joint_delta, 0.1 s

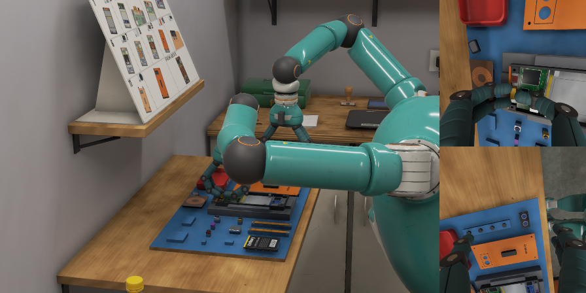R joints -25 146 69 117 -57 75 77, 386 -145 981, 0 0 -100, -99 17 0, 126, tips 0 -75 146, 12 74 147, -12 74 147. L joints 113 51 -69 108 -96 93 -98, 511 61 937, 25 0 -97, -97 -1 -25, 3, tips 0 11 129, 12 -9 131, -12 -9 131. Torso joints 394. Base. Camera 89 1681 1602, 24 -92 -30, -97 -25 -2

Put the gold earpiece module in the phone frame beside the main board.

Rt500500500i500500500m500500500 L500500500500500500500502t500502500i500498500m500498500 B500500500
